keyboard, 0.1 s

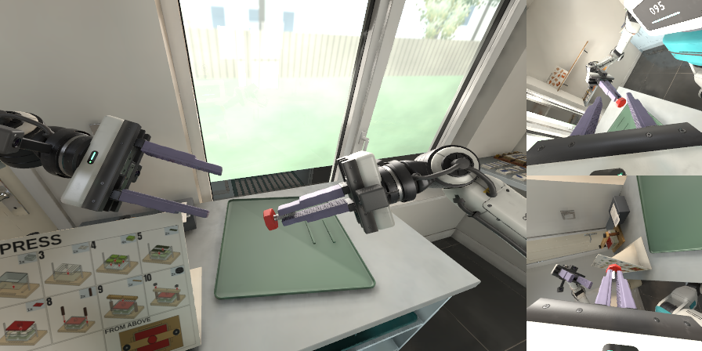R 44 239 263, -91 40 3, 37 86 -34, 10. L -86 164 235, 95 30 -3, -24 68 -69, 58. Base. Camera 528, 0 50 86, 100 0 0

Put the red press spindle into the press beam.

R> d1 r14 s4 k1 e1 j4 x2 L> d12 r2 w2 k2 l4
